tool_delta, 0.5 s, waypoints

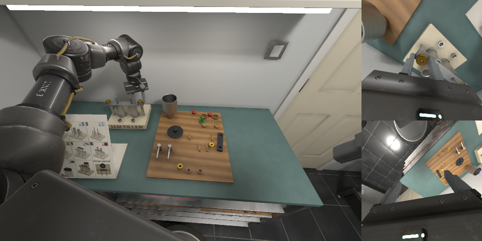R 249 156 55, -10 98 16, -83 -18 54, 110. L -230 487 618, -1 100 0, -91 -1 -41, 35. Base. Head 21 46. Camera 644, 0 72 69, 100 0 0

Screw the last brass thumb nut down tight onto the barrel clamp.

R500500500 L501501499500500500483 E499500
